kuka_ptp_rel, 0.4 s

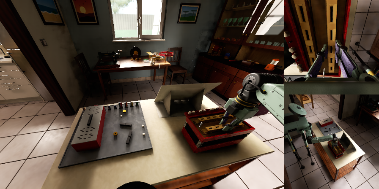R joints 107 107 -83 88 -72 97 70, 489 -473 162, 0 1 -100, -100 -5 -1, 19. Torso joints 615. Base. Camera 243 -11 571, 81 -11 -58, -13 -99 0

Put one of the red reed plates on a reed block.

PTP_REL {A1 0.05, A2 0.03, A3 0.03, A4 0.07, A5 -0.02, A6 -0.02, A7 0.01}
GRIP(29.3)
